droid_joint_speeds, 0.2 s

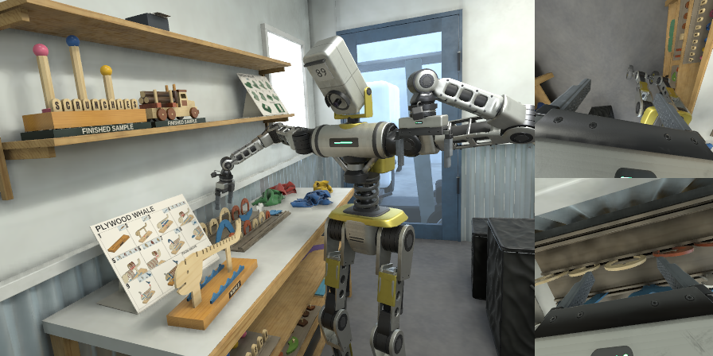R joints 76 121 -105 88 -89 54 39, 132 -697 129, 7 -20 -98, -94 -34 0, 110. L joints 163 85 -124 130 -58 115 -129, 248 329 390, 0 0 -100, 0 -100 0, 110. Torso joints 476. Base. Camera 1206 692 553, -70 -69 -18, -69 72 -9

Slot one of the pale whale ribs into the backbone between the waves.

[0.04, -0.19, -0.38, -0.15, 0.03, -0.35, 0.04, 0.00, 0.00, 0.00, 0.00, 0.00, 0.00, 0.00, 0.00, 0.00, 0.000, 0.000, 0.000, 0.00]
